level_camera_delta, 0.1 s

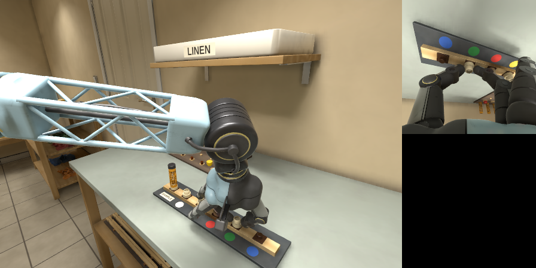R 71 367 406, 12 94 33, -90 -3 43, 18, tips 0 -22 175, 30 111 168, 0 20 177, -30 113 166. Camera 416, -2 33 94, 100 5 0

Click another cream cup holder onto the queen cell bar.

R499487500499500499509t500496500i500501499m500504500r500500500
